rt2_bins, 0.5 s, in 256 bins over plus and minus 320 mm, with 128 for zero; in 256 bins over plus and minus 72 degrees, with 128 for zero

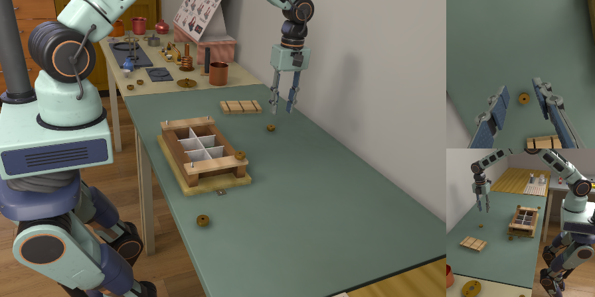R 619 47 116, -1 -1 -100, -100 5 1, 43. Base. Camera 39 -813 564, 36 78 -51, 92 -38 6

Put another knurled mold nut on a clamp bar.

0 153 147 128 129 128 222 176 128 128 128
